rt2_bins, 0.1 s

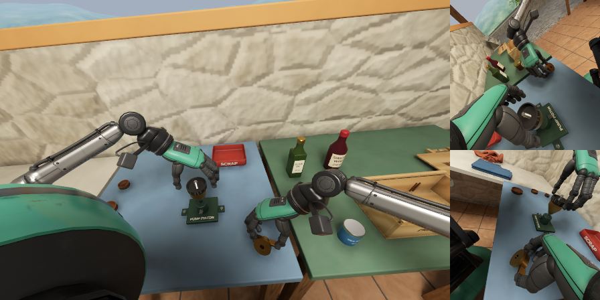R 339 101 856, -26 -9 -96, -18 98 -4, 43, tips 16 19 124, 21 73 125, 4 82 126, -13 72 122, -28 74 109. L 331 315 957, 0 0 -100, -60 80 0, 86, tips 15 4 124, 21 -98 125, 4 -97 125, -12 -98 122, -27 -94 107. Base. Camera 135 51 1301, 64 49 -60, 56 -83 -8

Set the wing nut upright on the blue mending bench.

0 130 129 129 128 128 128 180 128 128 128 128 128 128 128 128 128 128 128 128 128 128 128 128 128 128 128 128 128 26 128 128 128 128 128 128 128 128 128 128 128 128 128 128 128 128 128 128
